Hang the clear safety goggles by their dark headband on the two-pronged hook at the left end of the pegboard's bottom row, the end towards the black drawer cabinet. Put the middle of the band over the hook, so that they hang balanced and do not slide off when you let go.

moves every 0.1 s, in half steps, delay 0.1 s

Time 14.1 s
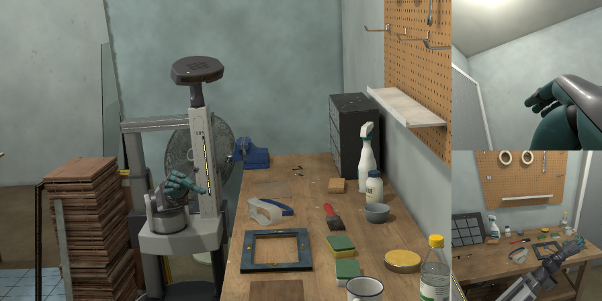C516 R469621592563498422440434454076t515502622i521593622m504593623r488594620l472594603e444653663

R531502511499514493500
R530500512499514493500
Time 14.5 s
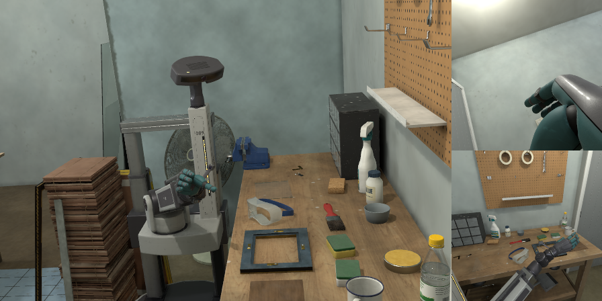C516 R476622595552495415431439461076t515502622i521593622m504593623r488594620l472594603e456654668

R573528574534532485500
R571538589546524487500
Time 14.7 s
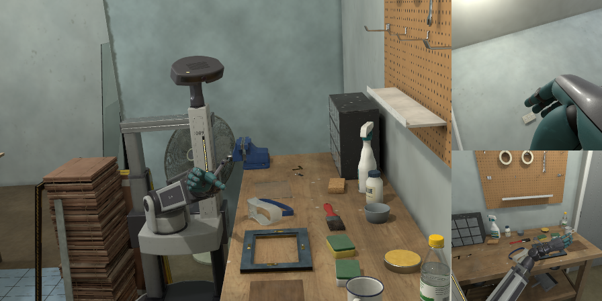C516 R482624601544500410425445464076t515502622i521593622m504593623r487594620l472594603e462653672

R561540595554514490500
R553540597556506491500
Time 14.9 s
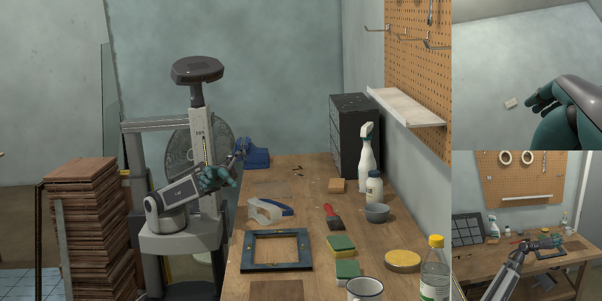C516 R490630614536519409418459459076t515502622i521593622m504593623r487594620l472594603e477646687

R548540597556500491500
R544538596558498492500
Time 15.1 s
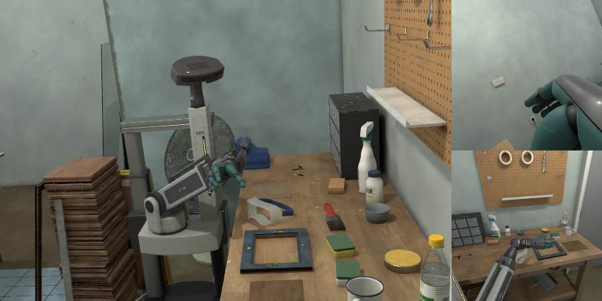C516 R495634623536532412417468455076t515502622i521593622m504593623r487594620l472594603e480644691

R543538598561496494500
R544540596563494495500
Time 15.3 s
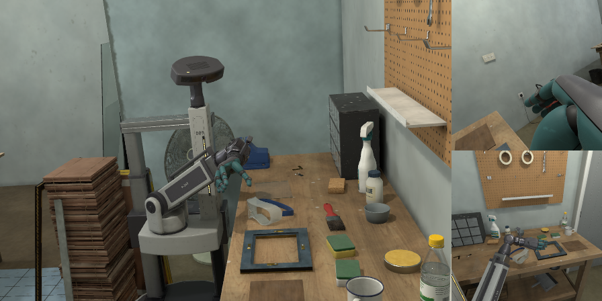C516 R499639634537549421416481449076t515502622i521593622m504593623r487594620l472594603e484638699

R542538591560496495500
R538536584558496496500
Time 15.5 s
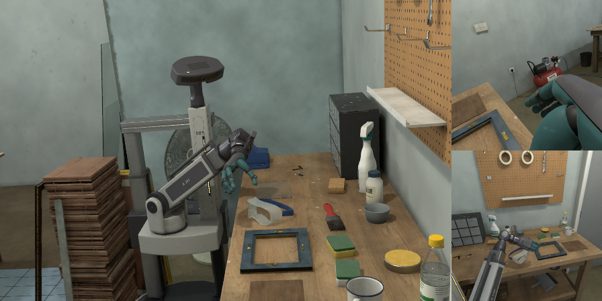C516 R504644646540565435417495444076t515502622i521593622m504593623r487594620l472594603e487632704

R533530572549496498500
R523520552536496497500
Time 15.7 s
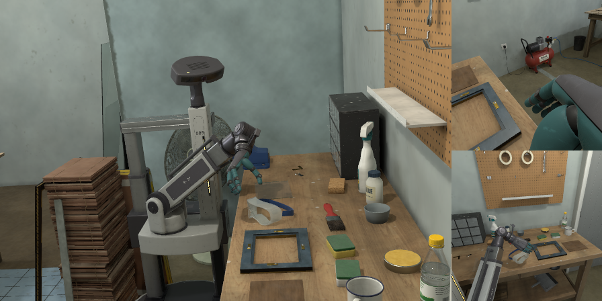C516 R510650658541578453418509444076t515502622i521593622m504593623r487594620l472594603e492625708

R513512530522498498500
R503506511512498500500
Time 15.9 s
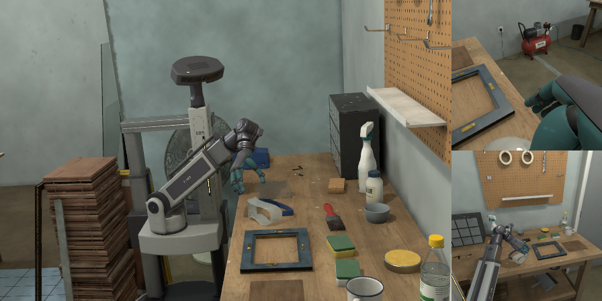C516 R511651662542581460418514444076t515502622i521593622m504593623r487594620l472594603e493624709

R500500500
hold
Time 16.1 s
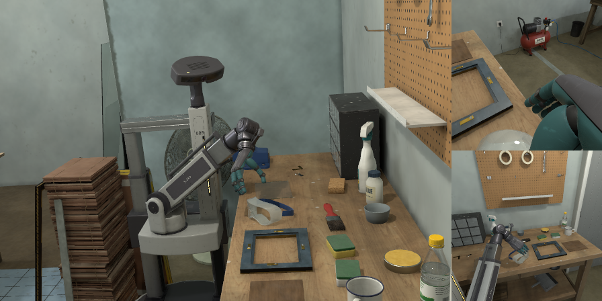C516 R512652662542582461419515444076t515502622i521593622m504593623r487594620l472594603e494623708

hold
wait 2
R496500495
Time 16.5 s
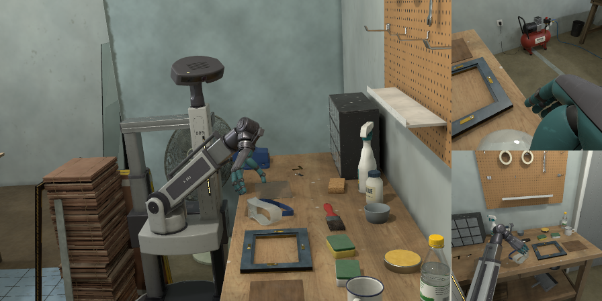C516 R512652662542582462419516444076t515502622i521593622m504593623r487594620l472594603e494623708

hold
hold
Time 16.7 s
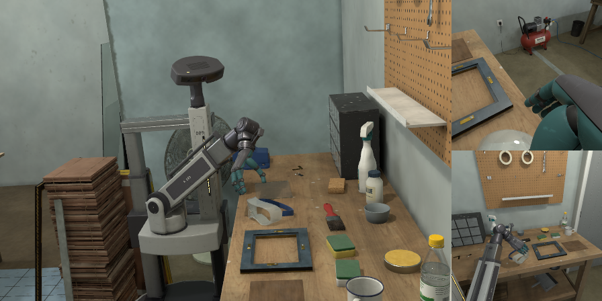C516 R512652662542582462419516444076t515502622i521593622m504593623r487594620l472594603e493623708

R497498498
hold
R498500496
R502518497
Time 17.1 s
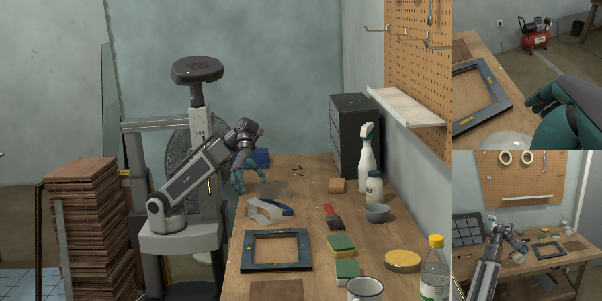C516 R511651662542582462419516444076t515502622i521593622m504593623r487594620l472594603e493623708

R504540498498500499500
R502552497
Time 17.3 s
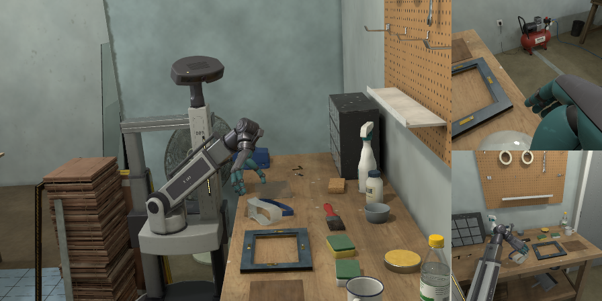C516 R512654662542582461419515444076t515502622i521593622m504593623r487594620l472594603e493627708

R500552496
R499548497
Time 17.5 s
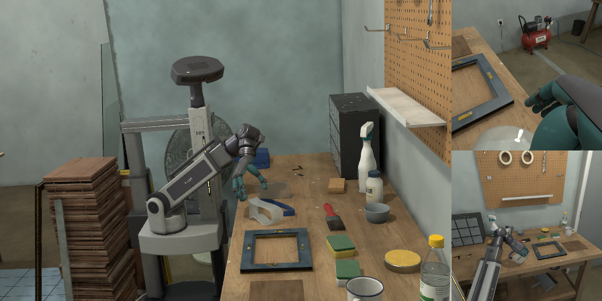C516 R512660661542582461419515444076t515502622i521593622m504593623r487594620l472594603e493633708

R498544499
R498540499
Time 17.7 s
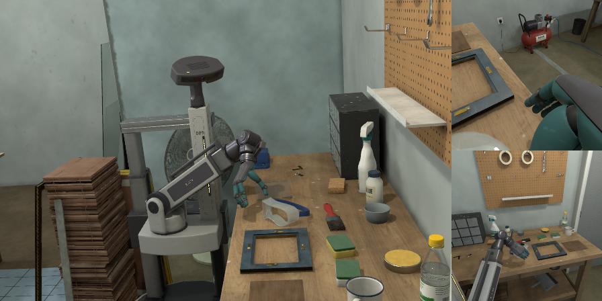C516 R512666661542582461419515444076t515502622i521593622m504593623r487594620l472594603e493637708

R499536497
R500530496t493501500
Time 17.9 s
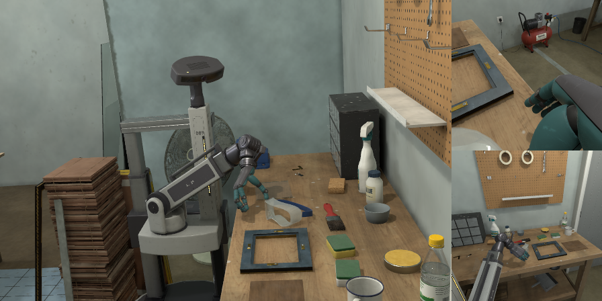C516 R512669662544581461419516444078t524500621i521593622m504593623r487594620l472594603e492639709

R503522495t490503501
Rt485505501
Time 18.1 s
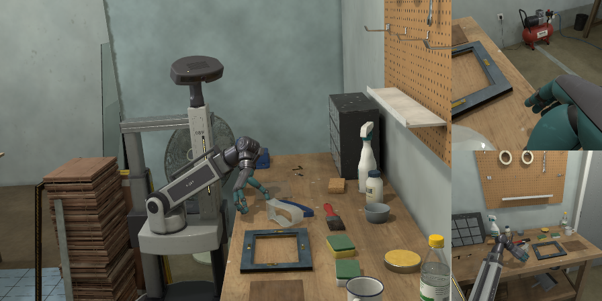C516 R512670662545580461420518443080t530498621i521593622m504593623r487594620l472594603e491640708

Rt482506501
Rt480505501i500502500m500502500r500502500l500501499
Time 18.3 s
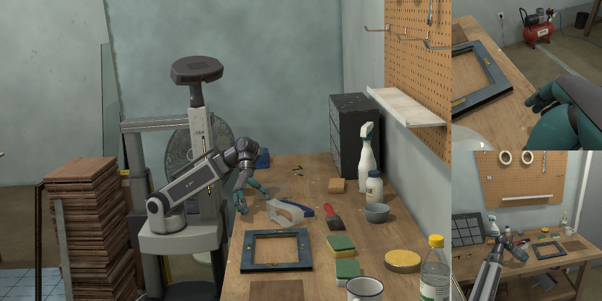C516 R512670662546580461420519443080t530498621i521593622m504593623r487594620l472594603e491640708

R503500495t478505501
R505482496t476506500
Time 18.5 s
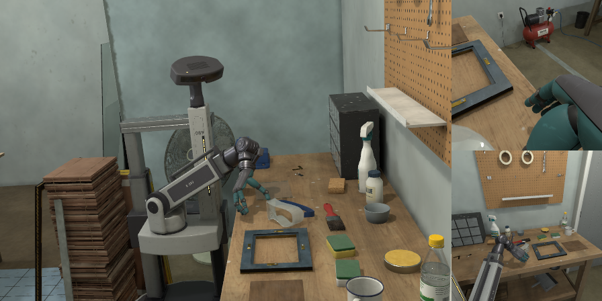C516 R512669662546580462420519444082t525497622i521594622m504595623r487595620l472594602e491639708

R505464496t477507499
R502448497t485506498
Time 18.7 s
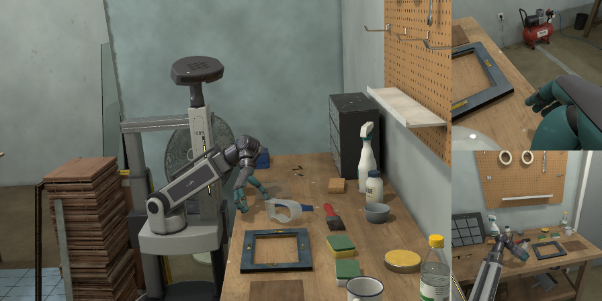C516 R513666661544581462419517444078t507502621i521594622m504595623r487595620l472595602e493636708

R500436500t503499500
R500438500t511497501
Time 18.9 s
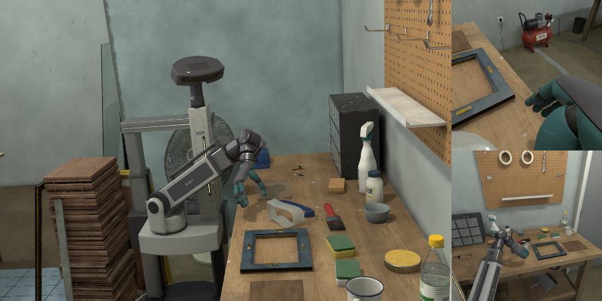C516 R513659661543582461419516444076t503504621i521595622m504595623r487595620l472595602e494630708

R499450497t512496501
R499464497
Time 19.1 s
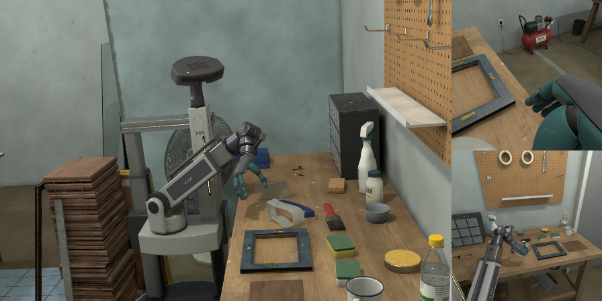C516 R513655661543582461419516444078t511502622i521595622m504595623r487595620l472595602e494627708

R498478499
hold
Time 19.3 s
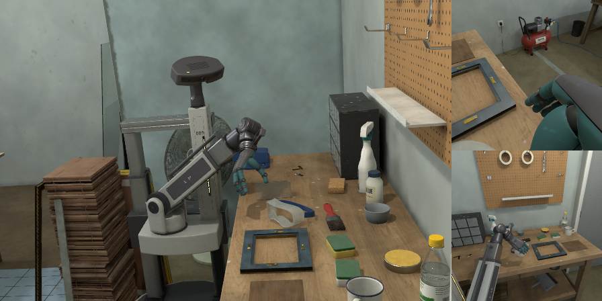C516 R513651661542582461419515444080t514500622i521595622m504595623r487595620l472595602e495623708

R498500496
hold
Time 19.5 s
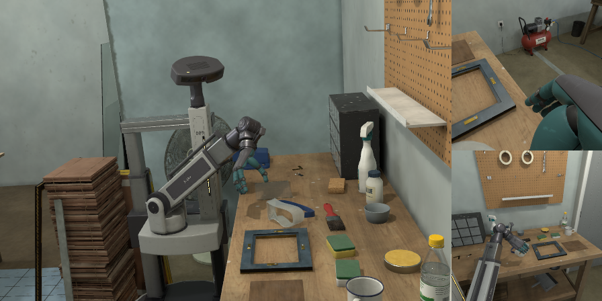C516 R513651661542582461419515444080t515500622i521595622m504595623r487595620l472595602e495623708

Rt500501500i500499500m500499500l501499500
R514502492t500502500r500498500
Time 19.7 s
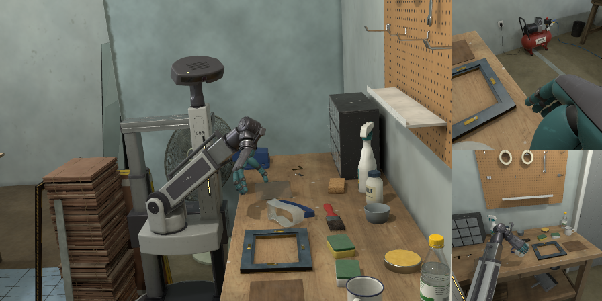C516 R513651661542582461419515444080t515500622i521594622m504595623r487595620l472595602e495623708

R535504483501498498500t501509501i500496501m500498500
R554506473501494498500t500501500i500499500l500498501
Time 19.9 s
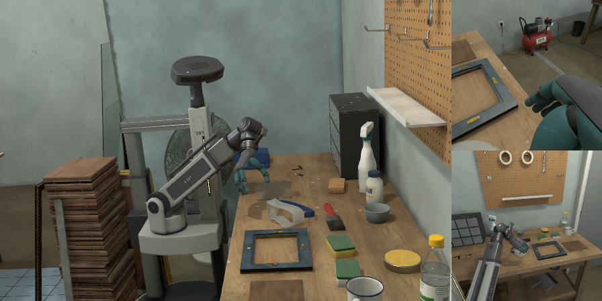C516 R517651660543582461419516443075t515503622i521593622m504594623r487594620l472594602e498623706

R567508467500494500500
R558526471500496500500
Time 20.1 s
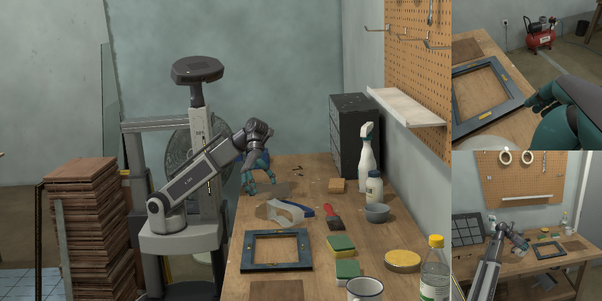C516 R525652656543582462420515441074t515504622i521592622m504593623r487594620l472592603e505623703

R536548481l500501500
R514556492501498498500
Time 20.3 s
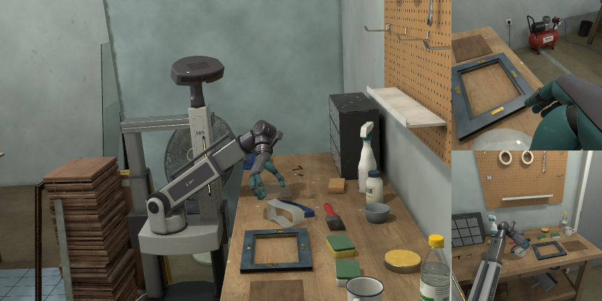C516 R530658654544582463421515441076t515503622i521593622m504593623r487594620l472592603e508627701

R502552497
R497544498
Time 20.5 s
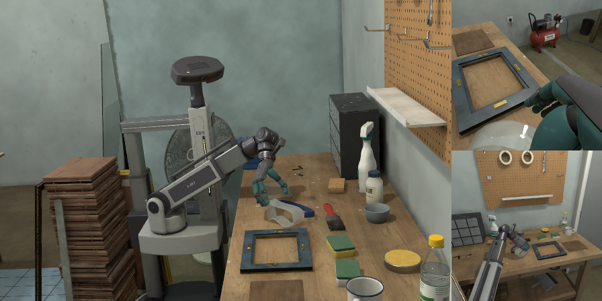C516 R530662654544582463421516441076t515502622i521593622m504593623r487594620l472593603e509630701

R497542498
R498538499
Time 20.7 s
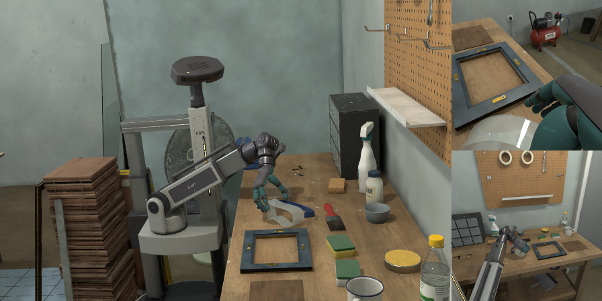C516 R530668654544582463421516440076t515502622i521593622m504593623r487594620l472593603e508636701

R498534499
R498520499
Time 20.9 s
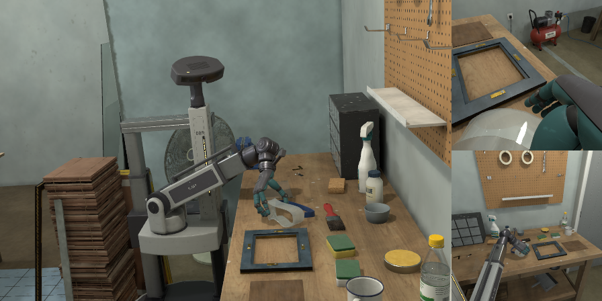C516 R530671654544582463421516441076t515502622i521593622m504593623r487594620l472593603e508638701

hold
hold
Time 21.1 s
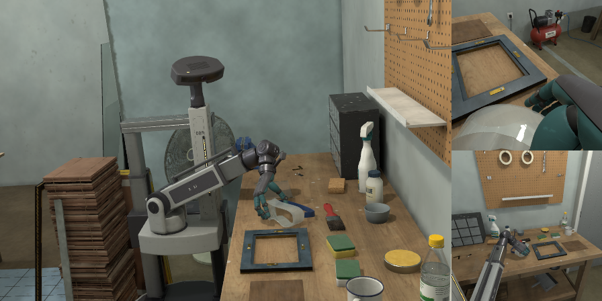C516 R530673654544582463421516440076t515502622i521593622m504593623r487594620l472593603e508641701

Rt500501500i500499500m500499500l500499500
Rt500504500i500496501m500496500r500497500l500496501
Rt500504500m500495500r500496500l500498501
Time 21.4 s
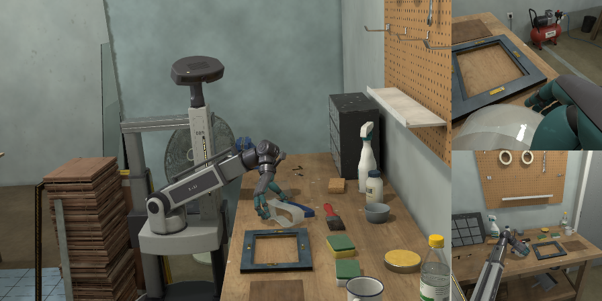C516 R530673654544582463421516441074t515503622i521592622m504593623r487593620l472592603e508640701

Rt500504500i500495501m500495500r500496500l500502500
Rt500503500i500494500m500495500r500496500l500501500
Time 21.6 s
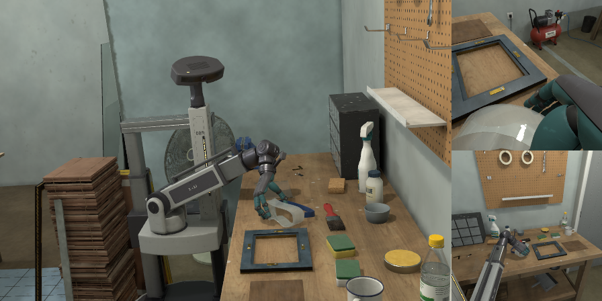C516 R530673654544582463421516441068t515506622i521589623m504589623r488590620l472591604e508640701

Rt500503500i500496500m500495500r500496500l500497501
Ri500497500m500495500r500496500
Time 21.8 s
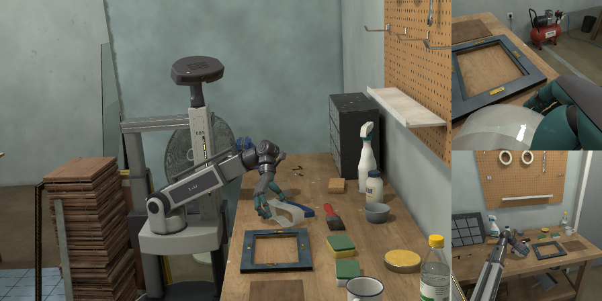C516 R530673654544582463421516441063t515508622i521585623m504586623r488588620l472592603e508640701

Rt500503500i500495500m500495500r500496500l500497501
Rm500495500r500496500
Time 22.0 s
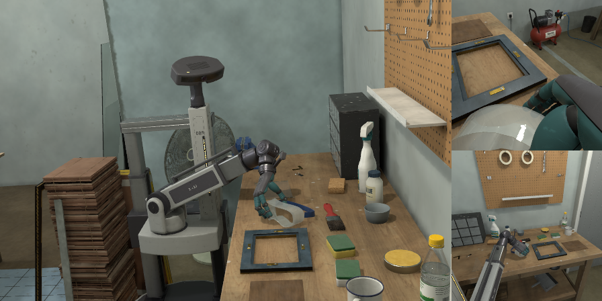C516 R530673654544582463421516441060t515509622i521584623m504584623r488586620l472589604e508640701

Rt500503500i500496500m500495500r500496500
Rt500503500i500496500m500495500r500496500l500499500
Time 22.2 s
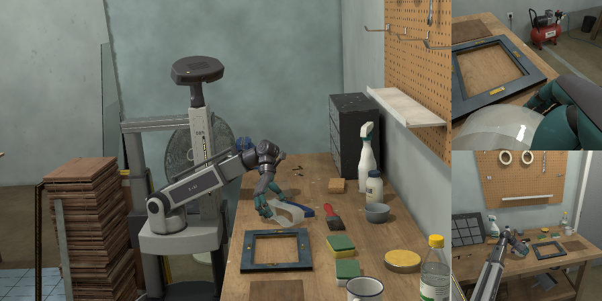C516 R530673654544582463421516441055t515511622i521580623m504580623r488584620l472588604e508640701

Rt500503500i500495500m500494500r500495500
Rt500503500i500495500m500494500r500495500
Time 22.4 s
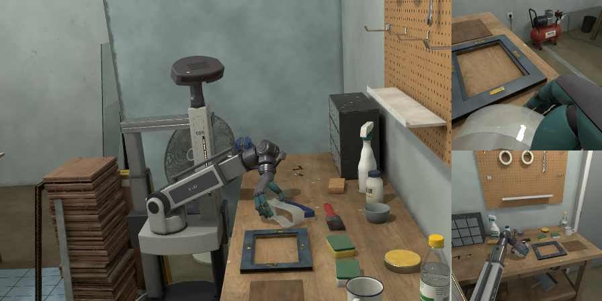C516 R530673654544582463421516441049t515513622i521577623m504576623r488581620l472587605e508640701

Rt500504500i500494500m500494500r500495500l500502500
Ri500494500m500494500r500494500
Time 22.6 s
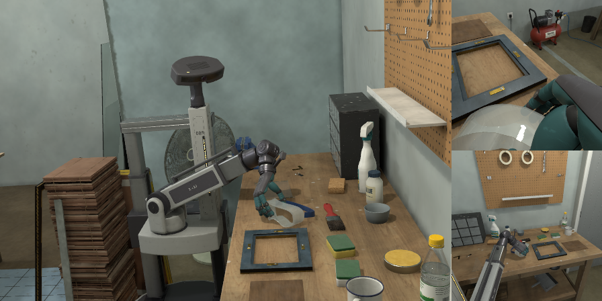C516 R530673654544582463421516441044t515515622i521574623m504573623r488577620l472587604e508640701

Rt500503500i500494500m500494500r500494500l500501500
Rt500499500i500494500m500500499r500494500l500497501
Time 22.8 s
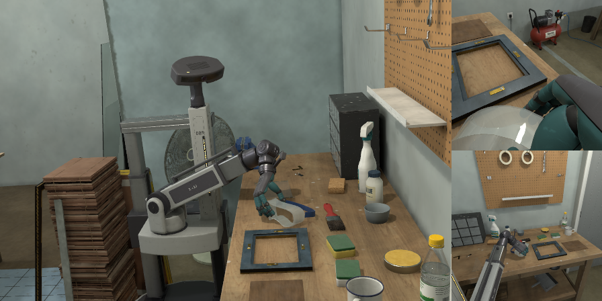C516 R530673654544582463421516441040t515516622i521571623m504571623r488575620l472589604e508640701

Rt500506499i500497499m500498499r500493500l500494502
Rt501515497i500495498m500496498r500493500l500492502
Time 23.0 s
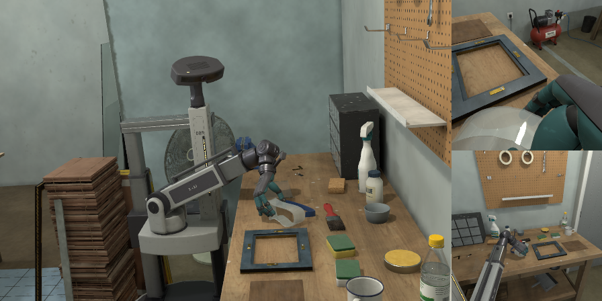C516 R530673654544582463421516441040t515514622i521568623m504570623r488570620l472587605e508640701

Rt502522495i499491498m500493498l500491502
Ri499490498r500495499l500490502
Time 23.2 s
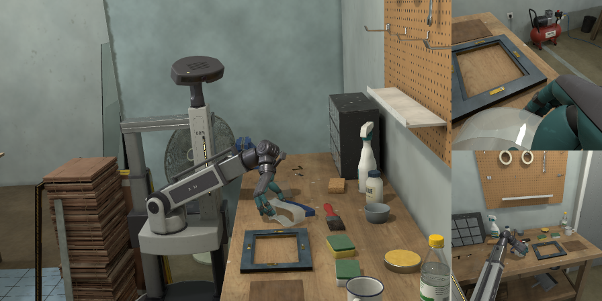C516 R530673654544582463421516441037t515517622i521569623m504569623r487567620l472582606e508640701

Ri499489498m500493498r500494498l501490501
Rt500519496l501489500
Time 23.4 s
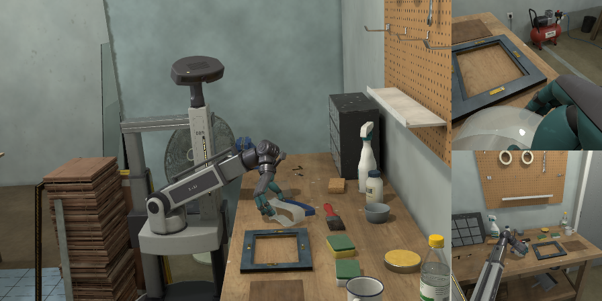C516 R530673654544582463421516441036t516518622i521569623m504569623r487567620l472575608e508640701

Rl500491500
Rr501496499
